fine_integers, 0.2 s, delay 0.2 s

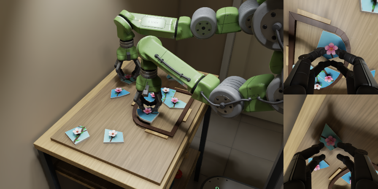R 634 -64 901, 0 0 -100, -80 -60 0, 33, tips 19 -24 147, 18 25 146, -18 24 146, -18 -23 146. L 454 102 900, 1 0 -100, 96 26 1, 14, tips 18 15 146, 18 -14 145, -18 -5 143, -18 6 142. Base. Camera 112 830 1566, 36 -71 -60, -90 -44 -2
63367,-6390,90103,28047,-14088,2,3277,1854,-2426,14661,1842,2452,14637,-1842,2407,14632,-1842,-2333,14641,45381,10184,90035,19050,24928,77,1359,1849,1546,14571,1842,-1413,14539,-1842,-486,14257,-1842,589,14238,0,0,0

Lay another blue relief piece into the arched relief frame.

63406,-6377,89665,28075,-14039,13,3249,1854,-2456,14641,1842,2488,14628,-1842,2414,14648,-1842,-2330,14643,45431,10188,89666,19019,24949,82,0,1849,-114,13854,1842,942,13446,-1842,963,13517,-1842,-865,13504,-4,-2,1
